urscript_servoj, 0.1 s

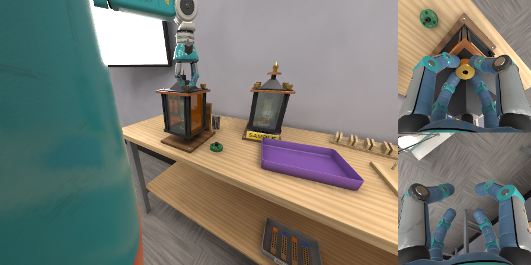R joints 80 99 -51 139 119 -94 138, 275 -328 1094, 0 -1 -100, 24 -97 1, 41, tips 0 -27 123, 27 0 123, 0 27 123, -27 0 123. L joints 57 105 -55 103 -75 86 -143, 368 536 1030, 0 1 -100, -92 -38 0, 23, tips 0 19 123, 18 0 123, 0 -17 124, -18 0 124. Torso joints 445. Base. Head 57 24. Camera 127 78 1072, 49 77 -41, 84 -54 0
servoj([1.4047, 1.7254, -0.8984, 2.4232, 2.0692, -1.6478, 2.4148]) # right
rq_move(172) # right
set_thumb([0.000, -0.027, 0.123]) # right
set_index([0.027, 0.000, 0.123]) # right
set_middle([0.000, 0.027, 0.123]) # right
set_ring([-0.027, 0.000, 0.123]) # right
servoj([0.9876, 1.8380, -0.9654, 1.8026, -1.3107, 1.5002, -2.4931]) # left
rq_move(209) # left
set_thumb([0.000, 0.019, 0.123]) # left
set_index([0.018, 0.000, 0.123]) # left
set_middle([0.000, -0.017, 0.124]) # left
set_ring([-0.018, 0.000, 0.124]) # left
set_torso([0.445])
set_base([0.000, 0.000, 0.0000])
set_head([0.9983, 0.4217])

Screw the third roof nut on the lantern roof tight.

set_middle([0.000, 0.028, 0.123]) # right
servoj([0.9884, 1.8331, -0.9618, 1.7986, -1.3099, 1.5095, -2.0993]) # left
rq_move(187) # left
set_thumb([0.000, 0.026, 0.123]) # left
set_index([0.025, 0.000, 0.123]) # left
set_middle([0.000, -0.025, 0.123]) # left
set_ring([-0.025, 0.000, 0.123]) # left
set_base([0.000, 0.000, 0.0004])
